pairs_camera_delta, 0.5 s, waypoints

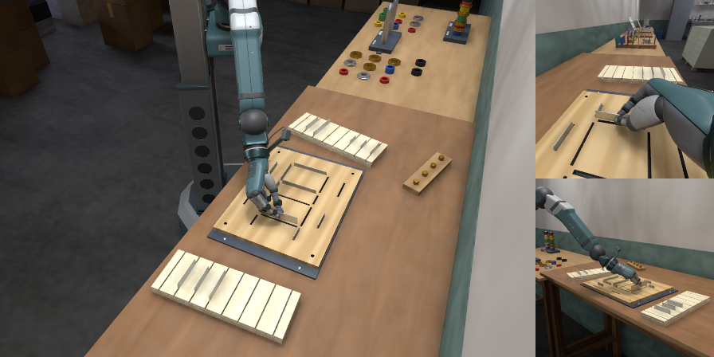R 24 82 994, 56 80 23, -56 56 -61, 0, tips 17 42 124, 17 54 125, 6 45 63. Base. Camera 769, 0 -75 -66

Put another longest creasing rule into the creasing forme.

position x=-1 y=+5 z=+4 rotation rx=-0.1 ry=-0.3 rz=-0.2 thumb thumb_x=+2 thumb_y=+11 thumb_z=-4 index index_x=+1 index_y=-9 index_z=-4 middle middle_x=+0 middle_y=-1 middle_z=+1
